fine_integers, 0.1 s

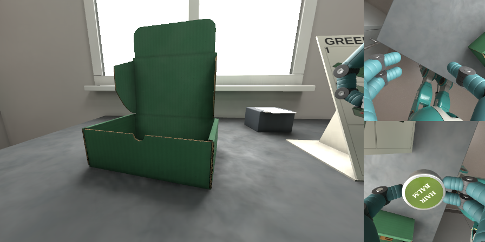R 388 -237 130, 0 0 -100, -97 -24 0, 48, tips 0 -35 135, 12 31 131, -12 31 131. L 353 362 192, 8 0 -100, 50 -86 4, 64, tips 0 41 140, 12 -40 142, -12 -40 141. Base. Camera 190 9 154, 97 9 -23, 9 -100 0
38753,-23727,13031,24721,-19338,-50,4834,0,-3481,13466,1151,3056,13147,-1151,3071,13134,35344,36232,19227,30127,8126,1277,6414,0,4121,14034,1151,-4002,14165,-1152,-4005,14118,0,0,0

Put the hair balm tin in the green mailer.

38789,-17588,13031,23634,-20752,-147,3317,0,-2666,13254,1152,2668,13060,-1152,2520,12924,35354,36222,19217,30115,8123,1272,6406,0,4114,14038,1151,-3995,14172,-1151,-4061,14195,-2,-8,0
